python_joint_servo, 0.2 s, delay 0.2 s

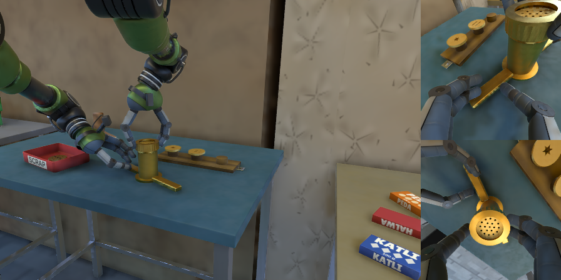R joints -45 26 53 33 -101 59, 385 164 105, 1 -2 -100, 97 -23 1, 54, tips 0 -39 145, 12 33 146, -12 33 146. L joints 44 -14 75 43 -94 -24, 363 246 30, 71 -35 -61, -57 -79 -21, 29, tips 0 24 146, 12 -23 146, -12 -23 146. Torso joints 829. Base. Camera -1 -509 328, 65 71 -28, 74 -67 1
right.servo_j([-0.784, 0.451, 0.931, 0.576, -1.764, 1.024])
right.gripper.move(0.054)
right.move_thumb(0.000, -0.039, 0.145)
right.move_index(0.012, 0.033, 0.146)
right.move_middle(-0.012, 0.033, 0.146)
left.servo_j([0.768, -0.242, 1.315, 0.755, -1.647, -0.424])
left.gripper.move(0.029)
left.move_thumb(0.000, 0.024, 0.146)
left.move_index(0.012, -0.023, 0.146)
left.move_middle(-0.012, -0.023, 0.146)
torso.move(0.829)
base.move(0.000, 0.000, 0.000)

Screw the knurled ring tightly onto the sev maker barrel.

right.servo_j([-0.777, 0.195, 1.307, 0.634, -1.175, 1.968])
right.gripper.move(0.039)
right.move_thumb(0.000, -0.017, 0.141)
right.move_index(0.012, 0.017, 0.142)
right.move_middle(-0.012, 0.018, 0.142)
left.servo_j([0.765, -0.229, 1.288, 0.753, -1.646, -0.408])
left.gripper.move(0.032)
left.move_thumb(0.000, 0.023, 0.145)
left.move_middle(-0.012, -0.027, 0.148)
